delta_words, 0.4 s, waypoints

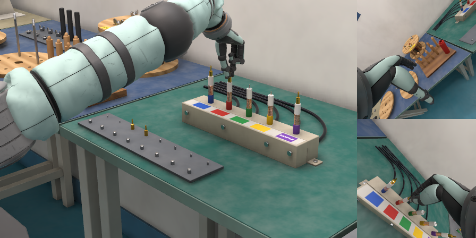R 105 406 1259, 1 100 0, 75 0 66, 0, tips 13 33 105, 14 46 106, 5 37 58. L -519 254 1428, 0 100 0, -75 0 -66, 81, tips 13 10 103, 18 -89 104, 3 -90 105. Base. Camera 544, -1 38 93, 100 2 0

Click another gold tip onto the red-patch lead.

R left 11 up 21 tipaway 0 open 3t500493499i499507499m500500502 L left 1 tipaway 0 B500500500
